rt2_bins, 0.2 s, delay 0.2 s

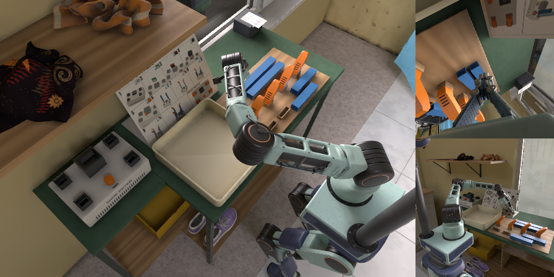R 616 -165 112, 22 -53 -82, 95 -9 31, 0. Base. Camera 101 635 1095, 36 -41 -84, -76 -66 0

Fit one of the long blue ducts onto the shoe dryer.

0 127 91 121 117 149 132 255 128 128 128
